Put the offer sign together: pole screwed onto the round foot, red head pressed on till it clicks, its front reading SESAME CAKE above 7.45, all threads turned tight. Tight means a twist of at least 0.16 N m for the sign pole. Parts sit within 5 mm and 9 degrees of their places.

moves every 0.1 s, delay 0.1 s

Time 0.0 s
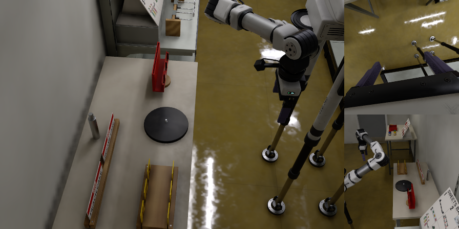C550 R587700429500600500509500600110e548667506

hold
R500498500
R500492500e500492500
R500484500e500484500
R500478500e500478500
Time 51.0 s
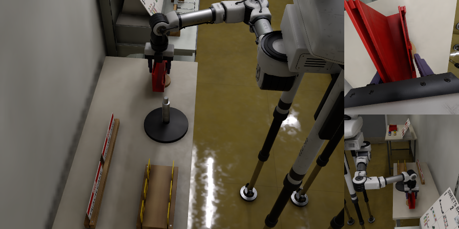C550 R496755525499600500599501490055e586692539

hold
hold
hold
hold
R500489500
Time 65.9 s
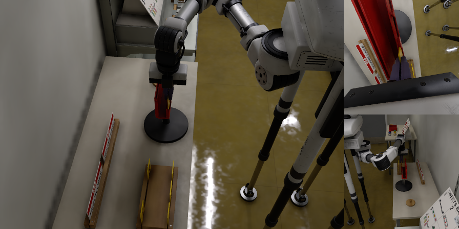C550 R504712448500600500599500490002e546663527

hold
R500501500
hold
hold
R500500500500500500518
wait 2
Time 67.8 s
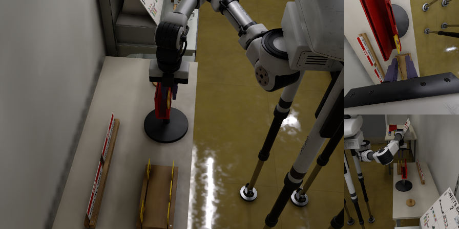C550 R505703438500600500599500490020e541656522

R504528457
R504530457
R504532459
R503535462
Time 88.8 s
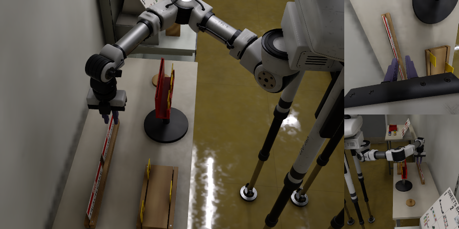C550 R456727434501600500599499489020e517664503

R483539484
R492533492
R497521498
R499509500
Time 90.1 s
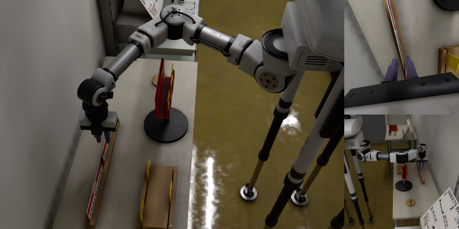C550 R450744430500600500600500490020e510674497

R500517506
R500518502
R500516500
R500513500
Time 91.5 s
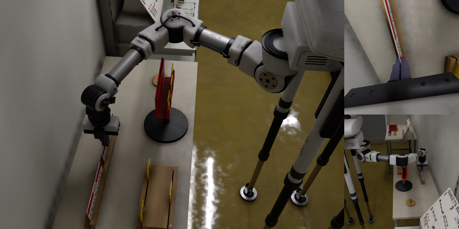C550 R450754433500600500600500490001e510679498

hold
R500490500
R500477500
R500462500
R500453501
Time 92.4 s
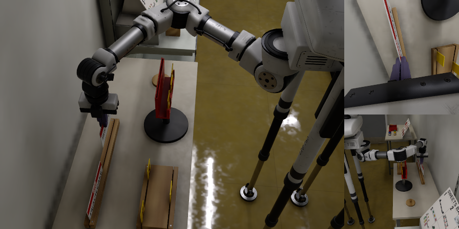C550 R452726435500600500600500490001e513666500

R525453514
R531458516
R536463518
R539467520
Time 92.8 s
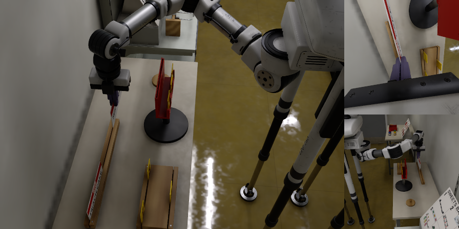C550 R464706440499600500600501490001e522655507

R541470523
R543473523
R543475523
R542476522
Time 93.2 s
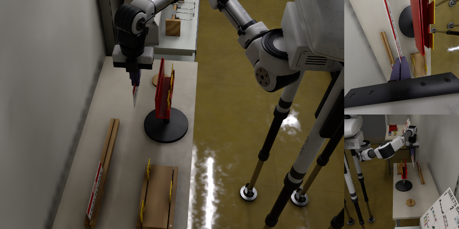C550 R481694449499600500600501490001e537648517

R535481518501501499500
R527488514
R516500509
R508509504
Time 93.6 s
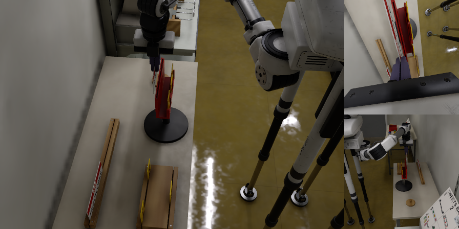C550 R495687456499600501599501490001e551646523

R503509501
hold
hold
hold
R500503501499500499500
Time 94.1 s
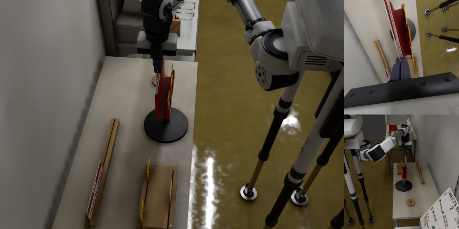C550 R496690457500600501599500490001e553647525

R500505501
R500505500499500500500
R499504500
R499503500
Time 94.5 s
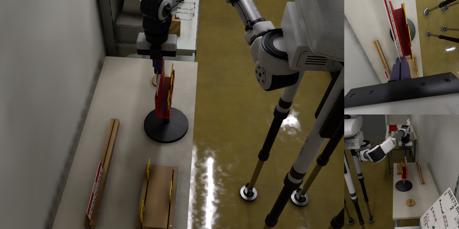C550 R496691457500600499599500490001e553649525

R498503500
R499504500500500499500
R499506500500500498500
R500507500499500498500
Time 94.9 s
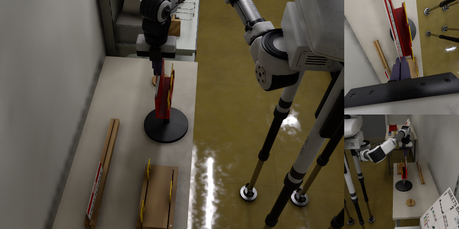C550 R496693457501600499599499490001e553649526

R500507500499500498500
hold
R500501500500500499500
hold
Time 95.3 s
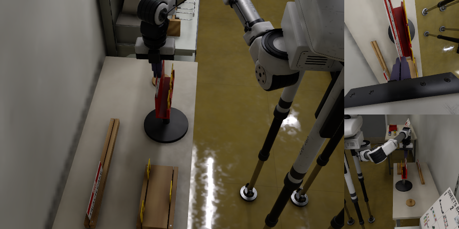C550 R496695457504600498599496490001e552650526

R500501500
R500501500500500500540
R500501500500500500540
R500501500500500500540
R500501500500500500540
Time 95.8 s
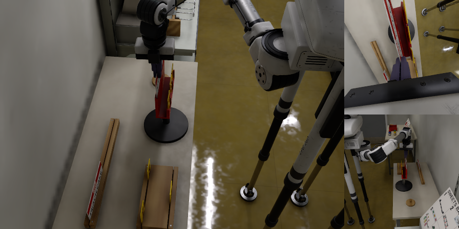C550 R496695457504600499599496490001e551650526

R500500500500500500540
R500500500500500500540
R500500500500500500540
R500500500500500500540
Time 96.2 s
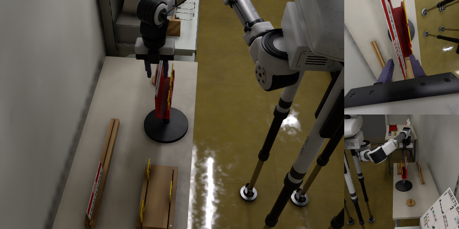C550 R496695457504600499599496490042e551651526

R500500500500500500540
R500500500500500500539
hold
hold
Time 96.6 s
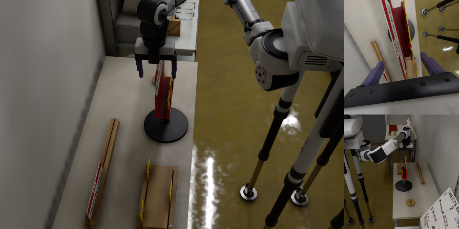C550 R496695457504600499599496490100e551651526

R500498500
R500489500
R501478500
R504469499
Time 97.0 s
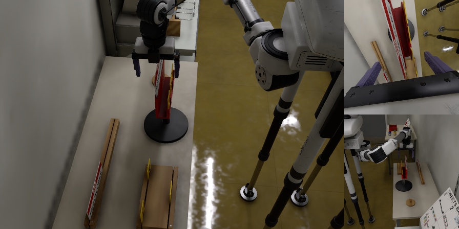C550 R496694457504600498599496490110e551650525

R510466499
R524474498
R538485497
R547494496
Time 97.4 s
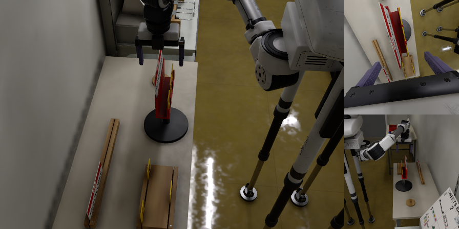C550 R501681456504600498599496490110e555645524

R548498496
R539500497
R528500498
R515500499
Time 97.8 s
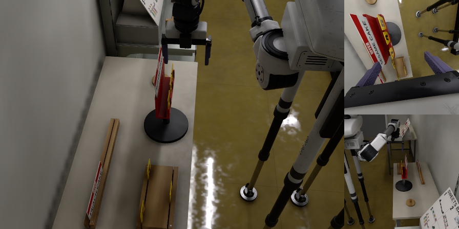C550 R519679454503600499599497490110e565645528

hold
hold
hold
hold
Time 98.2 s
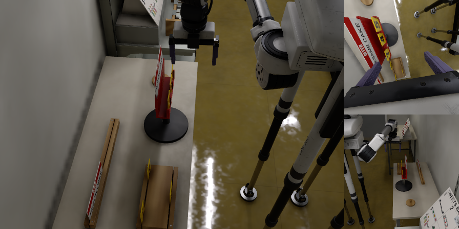C550 R523679454504600498599496490110e567645529

hold
hold
hold
hold
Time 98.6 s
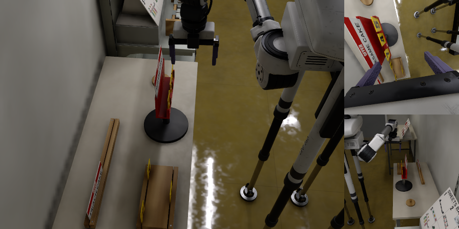C550 R523679454504600498599496490110e567645529

hold
hold
hold
hold
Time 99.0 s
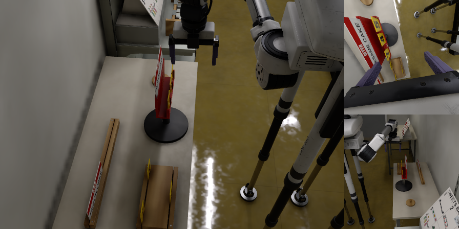C550 R523679454504600498599496490110e567645529

done
